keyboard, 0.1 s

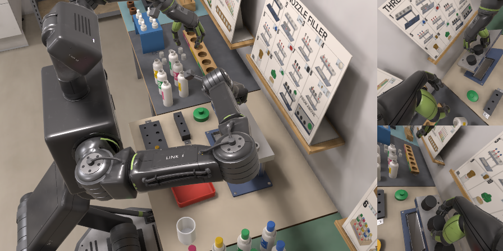R 80 931 918, 0 100 -2, 52 1 85, 37, tips 16 20 125, 24 71 125, 6 72 125, -10 41 66, -22 39 59. L -46 835 1147, 0 100 0, -100 0 8, 46, tips 16 -16 124, 24 -77 126, 6 -77 125, -10 -40 66, -21 -39 60. Base. Camera 1151, -4 74 67, 100 5 0

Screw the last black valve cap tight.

R> x16 thumb 0 -2 0 index 0 -1 0 middle 0 1 0
